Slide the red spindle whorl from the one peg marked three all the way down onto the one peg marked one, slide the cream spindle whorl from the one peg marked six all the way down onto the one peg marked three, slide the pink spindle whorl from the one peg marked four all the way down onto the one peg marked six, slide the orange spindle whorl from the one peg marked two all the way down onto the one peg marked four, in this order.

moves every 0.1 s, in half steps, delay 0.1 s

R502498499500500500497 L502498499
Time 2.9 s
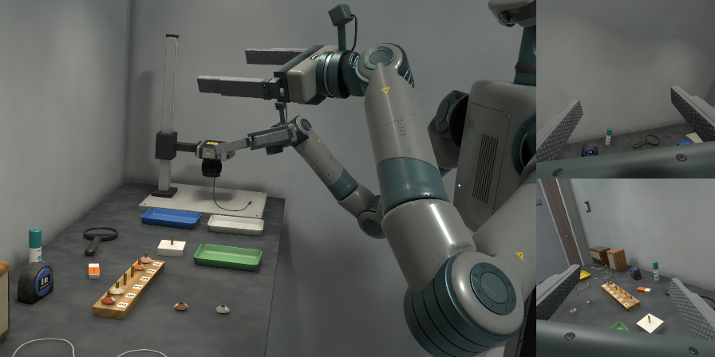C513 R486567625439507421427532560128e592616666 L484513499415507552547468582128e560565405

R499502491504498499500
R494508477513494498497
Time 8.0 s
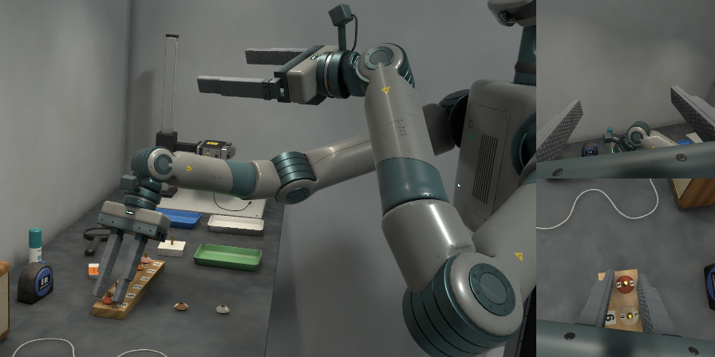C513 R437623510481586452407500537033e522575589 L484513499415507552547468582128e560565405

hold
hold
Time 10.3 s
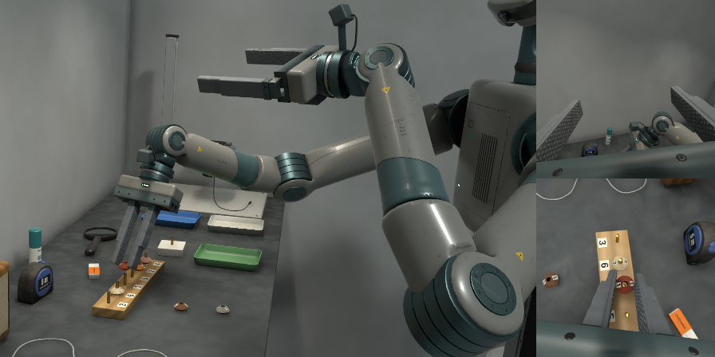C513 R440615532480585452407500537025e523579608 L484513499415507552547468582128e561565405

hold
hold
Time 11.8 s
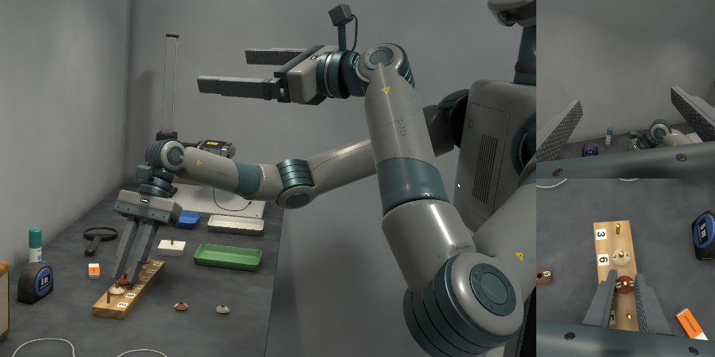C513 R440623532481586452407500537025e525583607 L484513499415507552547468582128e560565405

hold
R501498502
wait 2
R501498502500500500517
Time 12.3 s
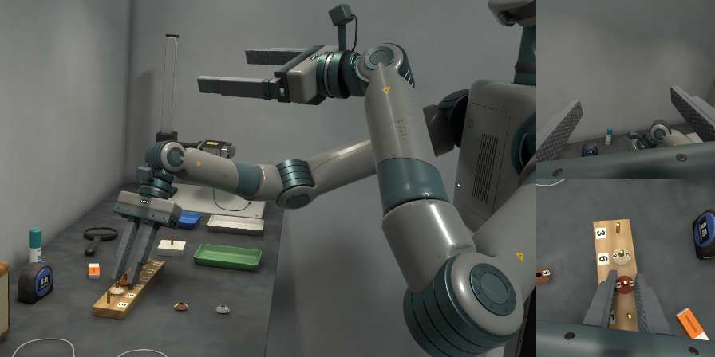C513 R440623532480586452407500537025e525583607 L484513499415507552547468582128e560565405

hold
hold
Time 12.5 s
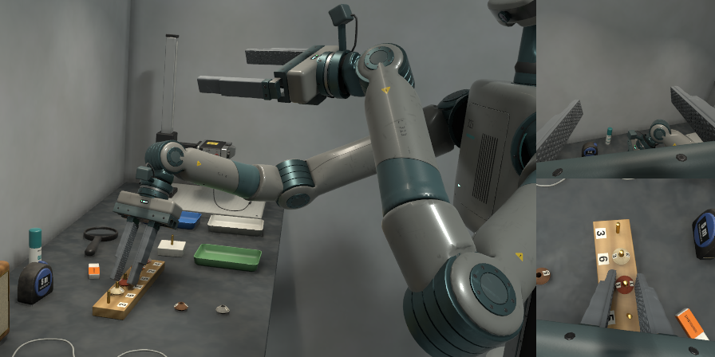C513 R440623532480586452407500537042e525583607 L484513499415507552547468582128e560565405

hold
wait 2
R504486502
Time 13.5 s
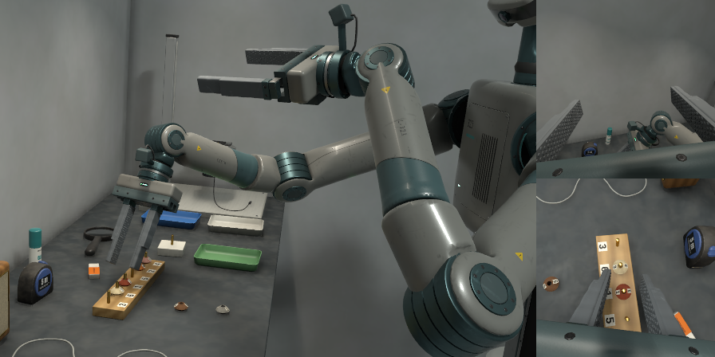C513 R440613529480586452407500537042e523579606 L484513499415507552547468582128e560565405

R495506455500502500500
R497504475
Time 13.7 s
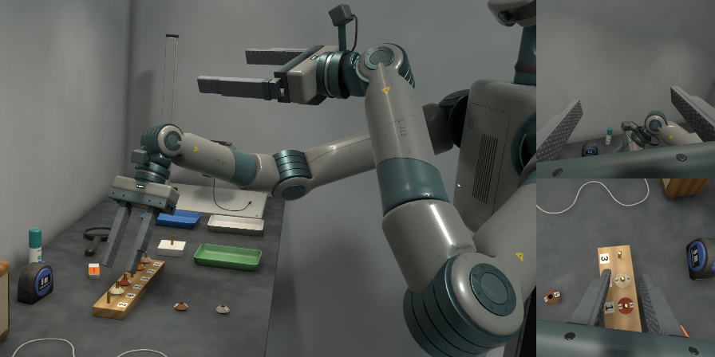C513 R439614523481586452407500537042e522577602 L484513499415507552547468582128e560565405

hold
hold
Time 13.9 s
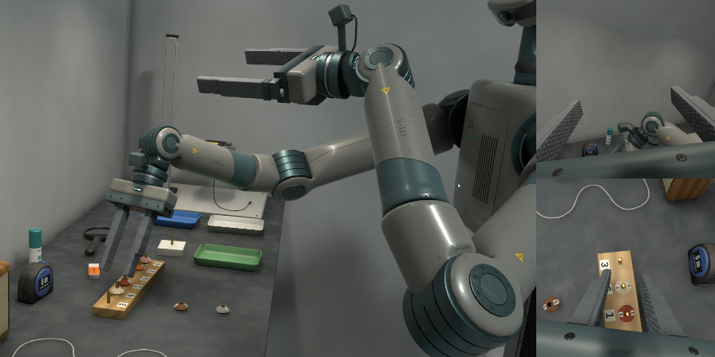C513 R439614521480586452407500538042e521576599 L484513499415507552547468582128e560565405

hold
hold
R504510502
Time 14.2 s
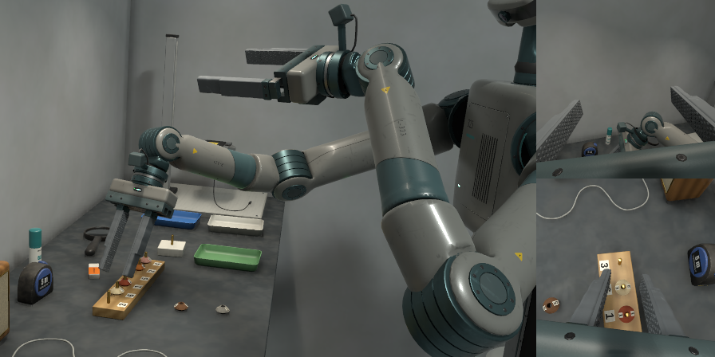C513 R439614521480586452407500538042e521576599 L484513499415507552547468582128e560565405

R504522502
R502536503
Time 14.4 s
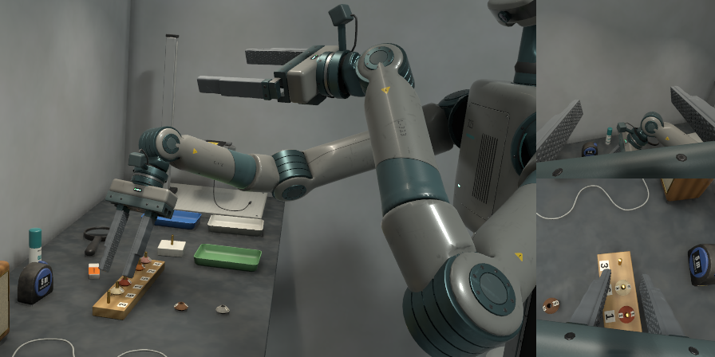C513 R439615521480586452407500538042e521576599 L484513499415507552547468582128e560565405

R501540502500500500491
R501534502e507516485
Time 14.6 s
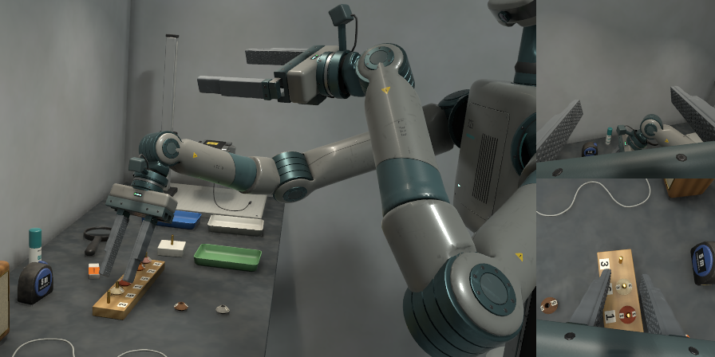C513 R439618521480586452407500538042e522577599 L484513499415507552547468582128e560565405

R503524500
R503514500
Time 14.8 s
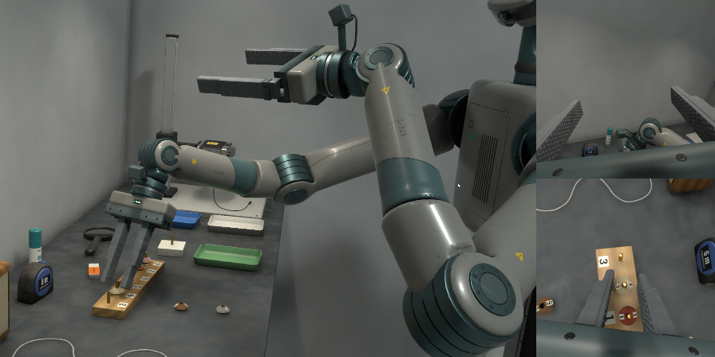C513 R439621521480586452407500538033e523579598 L484513499415507552547468582128e560565405

hold
hold
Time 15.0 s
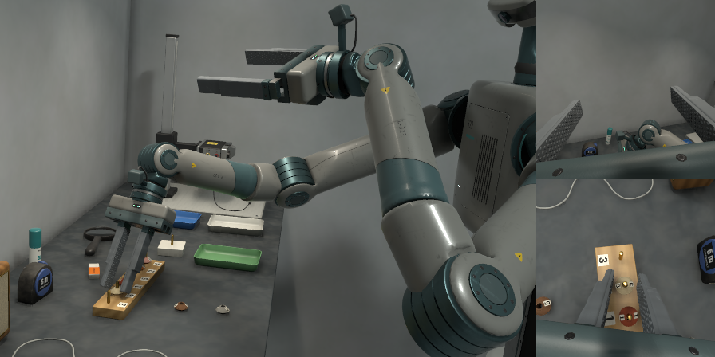C513 R439623521481586452407500538033e523580598 L484513499415507552547468582128e560565405

R502498503500500500494
hold
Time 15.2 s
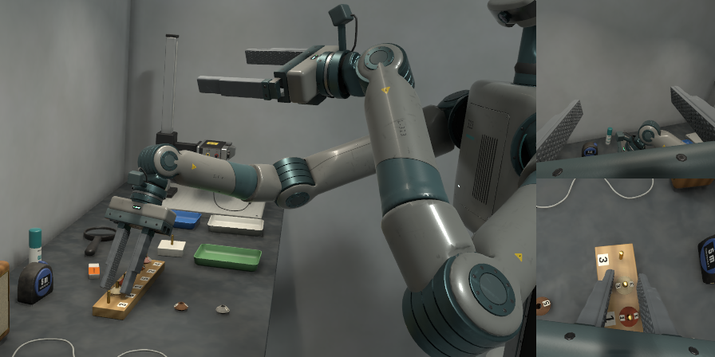C513 R439623521480586452407500538033e523580598 L484513499415507552547468582128e560565405

hold
hold
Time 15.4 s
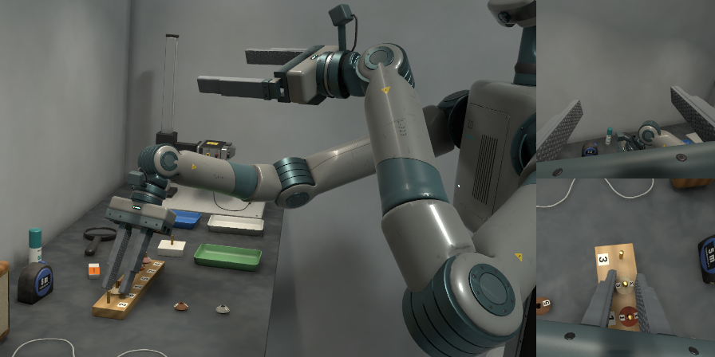C513 R439623521481586452407500538027e523580598 L484513499415507552547468582128e560565405

R503496500500500500495
hold
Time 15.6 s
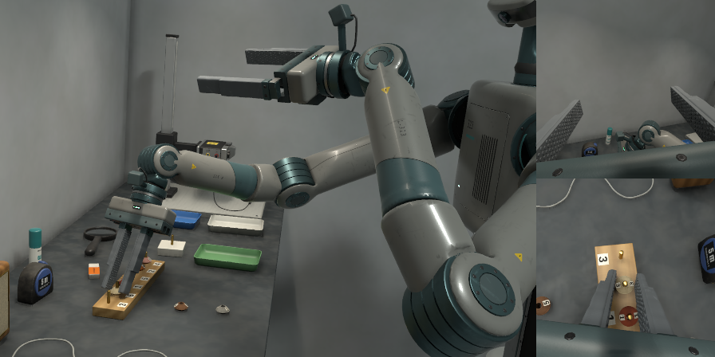C513 R439623521481586452407500538027e523580598 L484513499415507552547468582128e560565405

hold
hold
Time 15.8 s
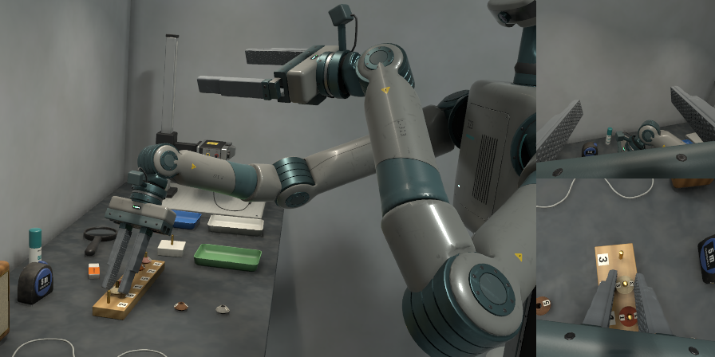C513 R439623521481586453407500538025e523580597 L484513499415507552547468582128e560565405

R502492503
R502484503
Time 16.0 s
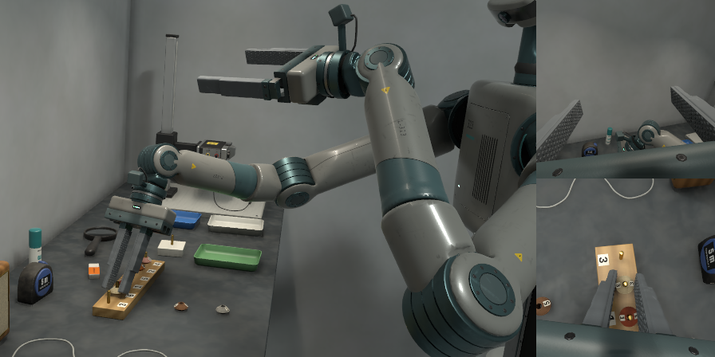C513 R439623521481586453407500538025e523580597 L484513499415507552547468582128e560565405

R502472503
R504464502
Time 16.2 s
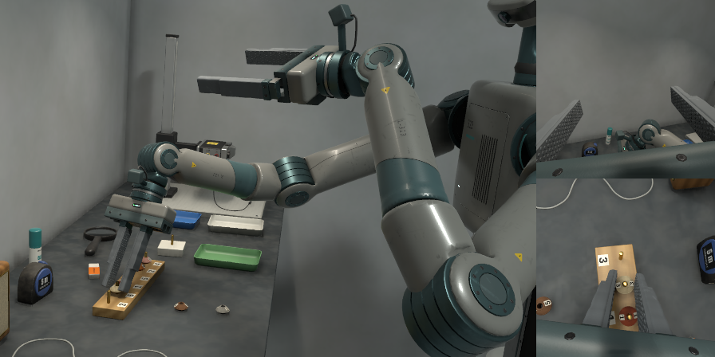C513 R439622521481586453407500538025e523580598 L484513499415507552547468582128e560565405

R504460502
R502458499
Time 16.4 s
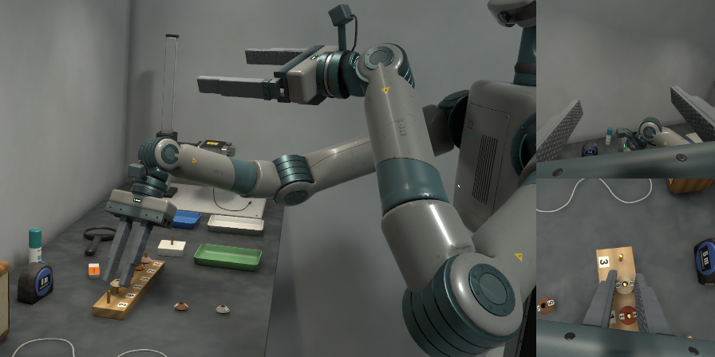C513 R439619521481586453407500538025e522579598 L484513499415507552547468582128e560565405

R499460488
R499468474
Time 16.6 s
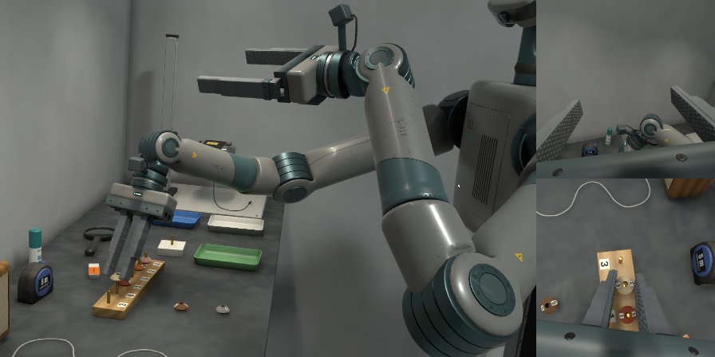C513 R439616521480586453407500538025e522577598 L484513499415507552547468582128e560565405

R497484453
R493498441
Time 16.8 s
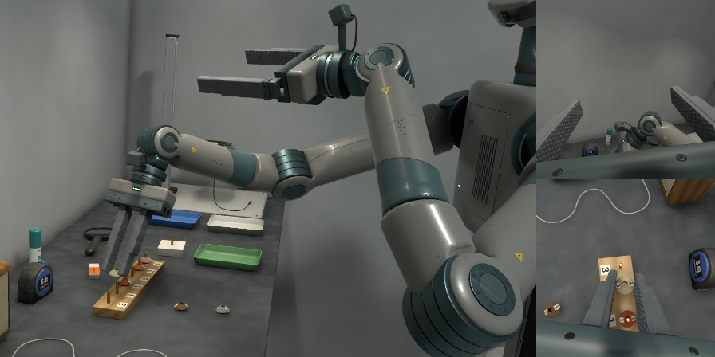C513 R438613518481586452407500538025e521575597 L484513499415507552547468582128e560565405

R496510452
R498518472
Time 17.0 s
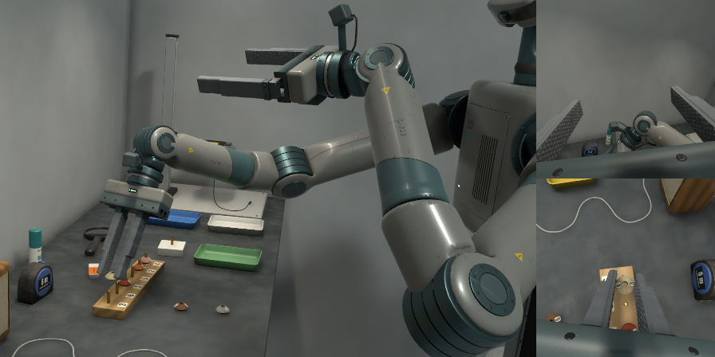C513 R438614513481586453407501538025e520573592 L484513499415507552547468582128e560565405

hold
R501506502
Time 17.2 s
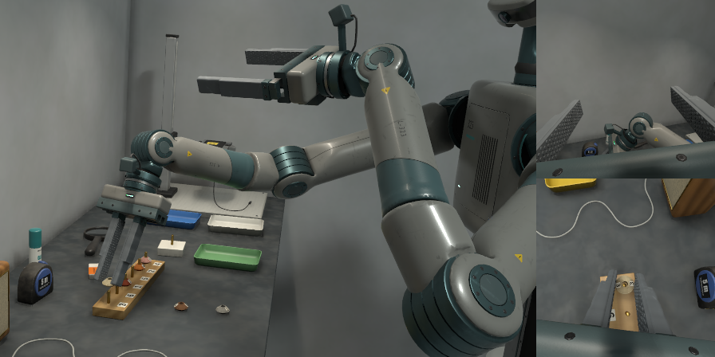C513 R437615510481586453407500538025e520572589 L484513498415507552547468582128e560565405

R501500502498500501500
hold
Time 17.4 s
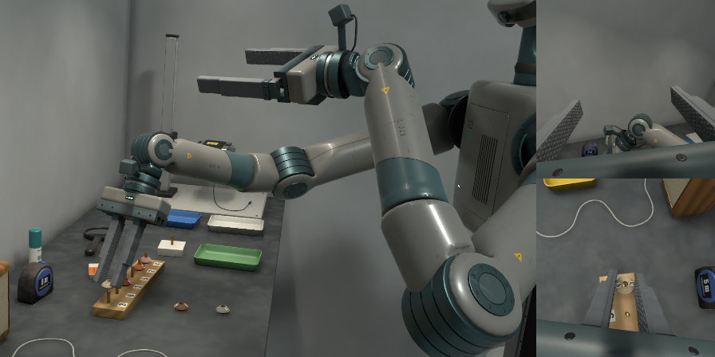C513 R437616511481586453407500538025e521572589 L484513499415507552547468582128e560565405

R503498500
hold
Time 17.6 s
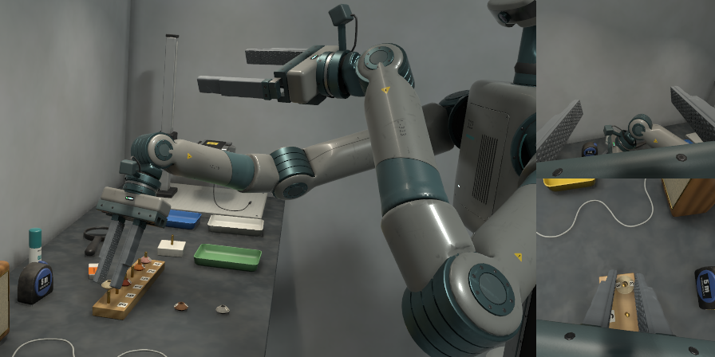C513 R437616510481586452407500538025e521573589 L484513499415507552547468582128e560565405

R504498502
R504502502
R504504502
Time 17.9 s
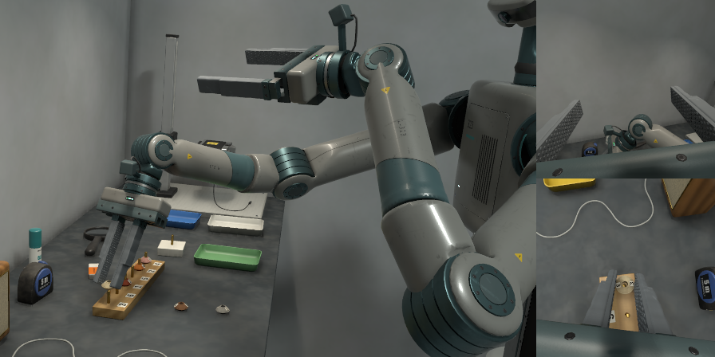C513 R437616510481586452407500538025e521573589 L484513499415507552547468582128e560565405

R501508502
R501512502
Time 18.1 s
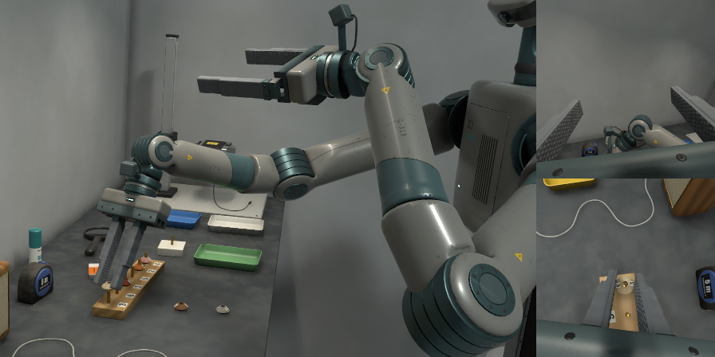C513 R437617510481586452407500538025e521573589 L484513499415507552547468582128e560565405

R503516500
R504520502
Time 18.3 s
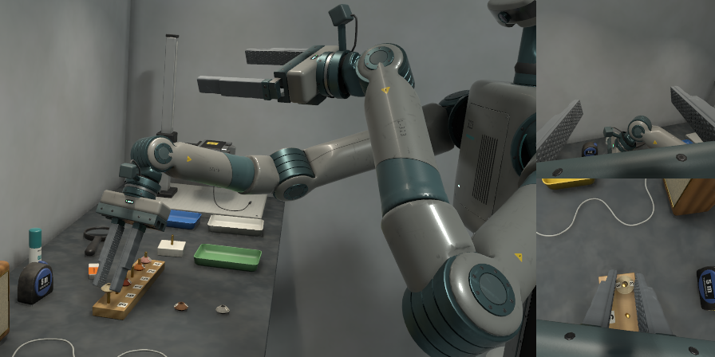C513 R437618510481586452407500538025e521573589 L484513499415507552547468582128e560565405

R504522502
R502520503
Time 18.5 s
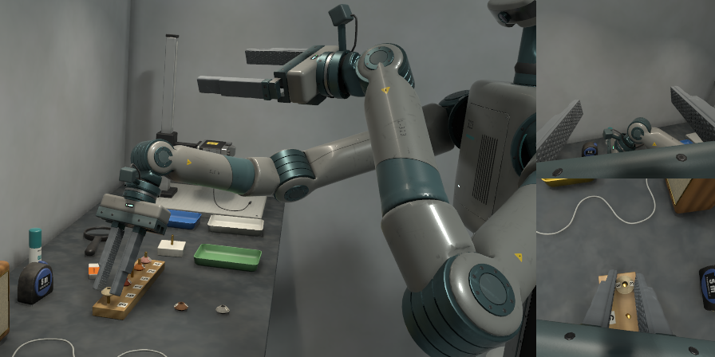C513 R437620510481586452407500538025e521574589 L484513499415507552547468582128e560565405

R502516503
R501512502
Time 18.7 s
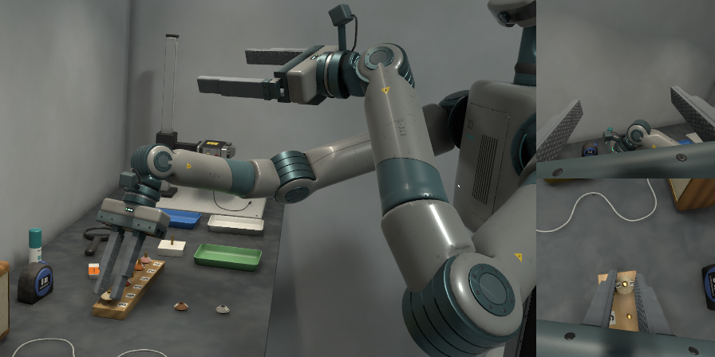C513 R437622510481586452407500538025e522575588 L484513499415507552547468582128e560565405

hold
R503500500
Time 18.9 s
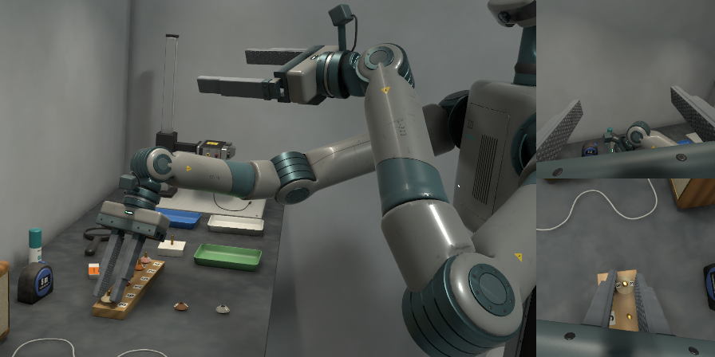C513 R437623510481586452407500538025e522575588 L484513499415507552547468582128e560565405

hold
hold
R502496503500500500516
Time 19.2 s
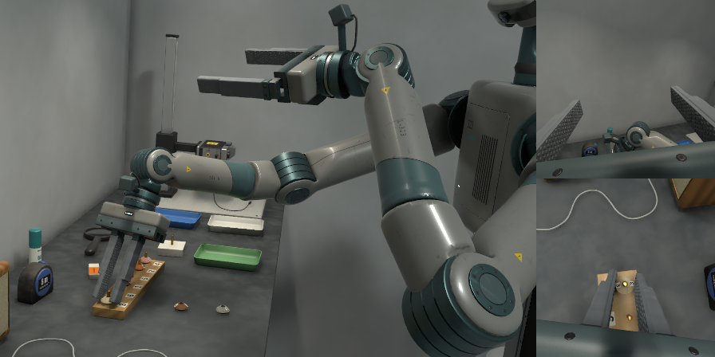C513 R437623510481586452407500538025e522575588 L484513499415507552547468582128e560565405

hold
hold
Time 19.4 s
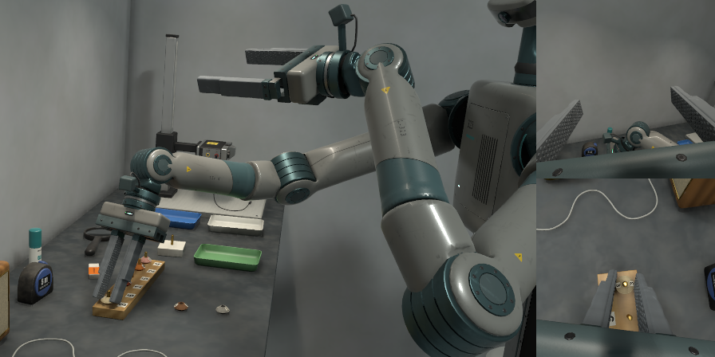C513 R437623510481586452407500538030e522575588 L484513499415507552547468582128e560565405

R504498502
hold
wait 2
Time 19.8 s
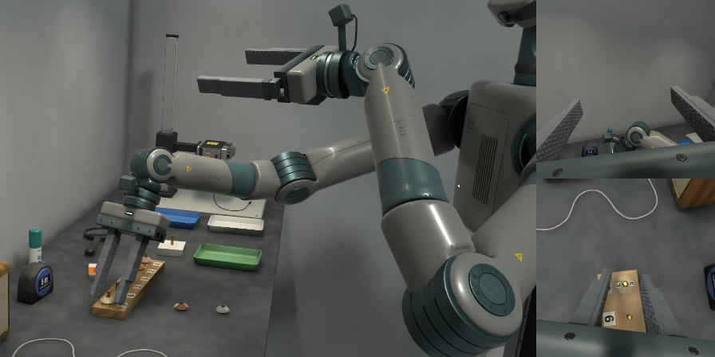C513 R437623510481586452407500538041e522575588 L484513499415507552547468582128e560565405

R501486502
R502470503
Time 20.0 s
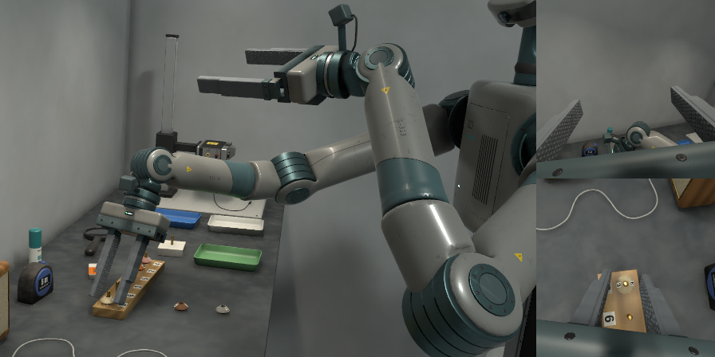C513 R437623510481586452407500538041e522575588 L484513499415507552547468582128e560565405

R502446503
R505432514e492478506
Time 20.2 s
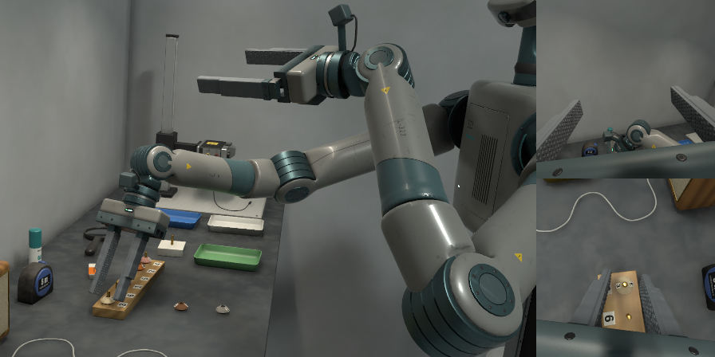C513 R437621510481586452407500538041e522575588 L484513499415507552547468582128e560565405

R509438545
R514460583
